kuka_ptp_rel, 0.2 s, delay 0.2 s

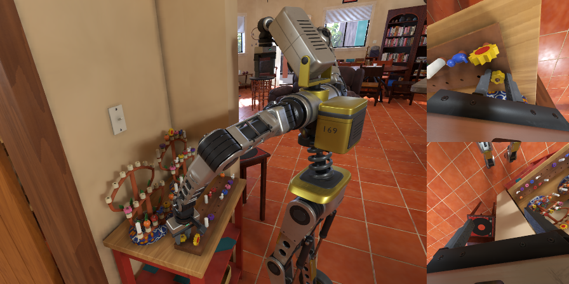R joints 151 27 -108 93 -36 101 -118, 327 -97 1329, 0 0 -100, 0 100 0, 110. L joints 69 97 -122 100 81 -23 1, 255 517 798, 26 -2 -97, 9 100 0, 31. Torso joints 477. Base. Camera -334 864 1456, 68 -62 -38, -69 -72 -6

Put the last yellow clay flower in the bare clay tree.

L: GRIP(21.8)
